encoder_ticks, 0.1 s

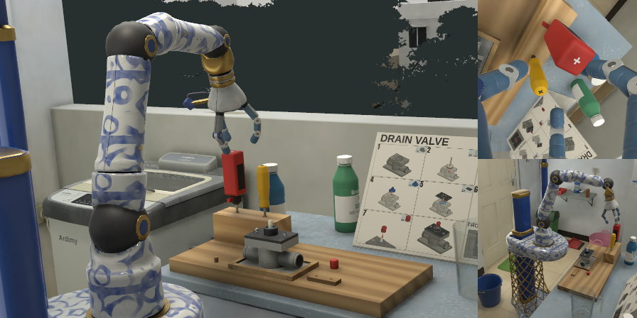R joints -26 11 -3 88 0 66 6, 510 195 1170, 25 9 -96, 92 28 26, 69, tips 0 -43 146, 37 21 146, -37 21 146. Torso joints 543. Base. Camera -616 -1197 1491, 62 76 -20, 76 -64 -7
1752,2170,2019,3052,2046,2795,2121,69,0,-43,146,37,21,146,-37,21,146,543,0,0,2048

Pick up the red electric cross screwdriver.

1706,2238,1973,2945,2074,2870,2169,70,0,-43,146,37,22,146,-37,21,146,544,0,0,2048
